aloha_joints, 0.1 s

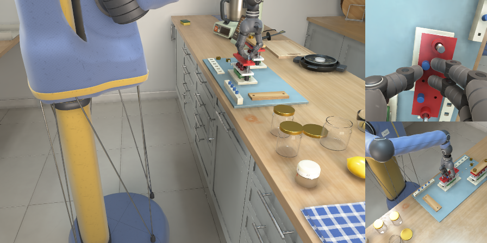R joints 114 23 -118 108 -67 15 5, 719 -51 1064, 0 0 -100, -98 20 0, 9, tips 0 -17 176, 15 16 178, -15 14 177. Torso joints 776. Base. Camera -206 -1273 1518, 37 79 -48, 91 -42 0
[1.983, 0.396, -2.053, 1.892, -1.161, 0.253, 0.087, 0.06, 0.000, -0.017, 0.176, 0.015, 0.016, 0.178, -0.015, 0.014, 0.177, 0.776, 0.000, 0.000, 0.000]

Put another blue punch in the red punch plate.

[1.988, 0.395, -2.060, 1.893, -1.154, 0.256, 0.089, 0.10, 0.000, -0.021, 0.176, 0.015, 0.020, 0.178, -0.015, 0.019, 0.178, 0.776, 0.000, 0.000, 0.000]
